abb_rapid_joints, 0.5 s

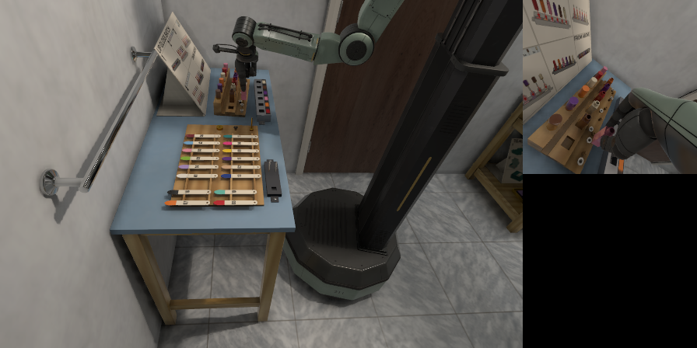R joints 0 11 85 -34 -92 79, 561 -108 867, -5 4 -100, 14 -99 -5, 4, tips 19 40 148, 21 74 150, 8 53 81, -13 49 73. Torso joints 785. Base. Camera 328 938 1415, 9 -71 -69, -98 -18 6
MoveAbsJ [0.0,11.0,84.6,-34.1,-92.1,78.5], vmax, fine, tool0;
g_MoveTo 4.4;
Set_thumb [19.2,39.9,148.3];
Set_index [21.0,73.8,149.8];
Set_middle [8.1,52.9,81.5];
Set_ring [-13.1,48.6,73.1];
Set_torso [785.1];
Set_base [0.0,0.0,0.0];

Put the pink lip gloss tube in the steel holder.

MoveAbsJ [9.4,6.5,90.4,-30.2,-91.7,64.4], vmax, fine, tool0;
g_MoveTo 0.0;
Set_thumb [20.2,50.9,145.2];
Set_index [22.8,63.4,146.7];
Set_middle [8.1,53.5,76.2];
Set_ring [-13.2,49.8,68.6];
Set_base [-0.2,0.0,0.0];
